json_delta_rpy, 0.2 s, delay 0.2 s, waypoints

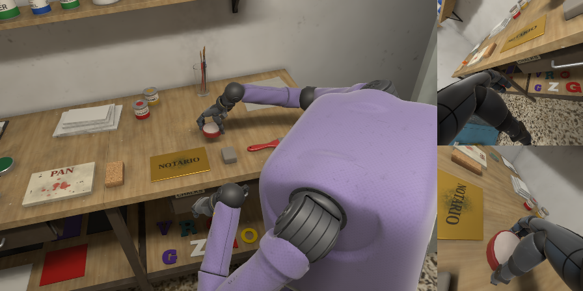R 624 -174 67, 0 0 -100, 99 11 0, 74, tips 17 -4 106, 26 85 107, 7 85 107. L 399 163 24, 0 0 -100, -100 0 0, 83, tips 17 11 104, 26 -92 107, 7 -92 107. Camera -59 661 881, 48 -60 -64, -82 -56 -9

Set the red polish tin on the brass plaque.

{"right": {"position": {"x": 20.8, "y": 84.2, "z": 1.3}, "rotation": {"roll": 0.0, "pitch": 0.1, "yaw": 3.2}, "grip": 0.72, "thumb": {"thumb_x": -0.3, "thumb_y": 16.6, "thumb_z": 2.4}, "index": {"index_x": 0.0, "index_y": -13.9, "index_z": 0.1}, "middle": {"middle_x": 0.0, "middle_y": -7.4, "middle_z": 0.1}}, "left": {"position": {"x": 0.0, "y": 0.0, "z": 0.5}}}
